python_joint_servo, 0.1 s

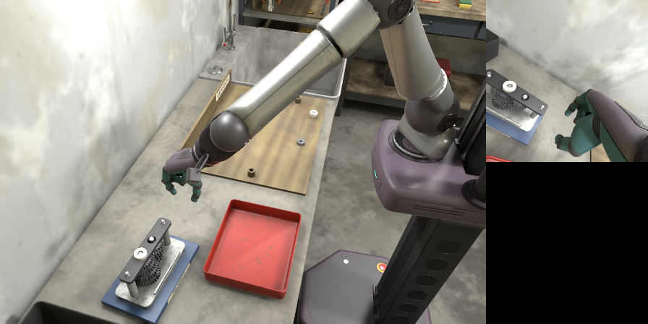R joints -29 38 3 89 -50 34 81, 599 252 1045, 0 0 -100, 98 -20 0, 24, tips 15 20 124, 15 73 125, 6 44 74, -10 41 65, -21 39 59. Torso joints 773. Base. Camera 357 810 1697, 13 -72 -68, -98 -20 1
arm.servo_j([-0.514, 0.666, 0.045, 1.552, -0.872, 0.598, 1.407])
arm.gripper.move(0.024)
arm.move_thumb(0.015, 0.020, 0.124)
arm.move_index(0.015, 0.073, 0.125)
arm.move_middle(0.006, 0.044, 0.074)
arm.move_ring(-0.010, 0.041, 0.065)
arm.move_little(-0.021, 0.039, 0.059)
torso.move(0.773)
base.move(0.000, 0.000, 0.000)

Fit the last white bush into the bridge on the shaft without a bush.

arm.servo_j([-0.504, 0.569, -0.014, 1.718, -0.913, 0.586, 1.551])
arm.move_ring(-0.010, 0.040, 0.066)
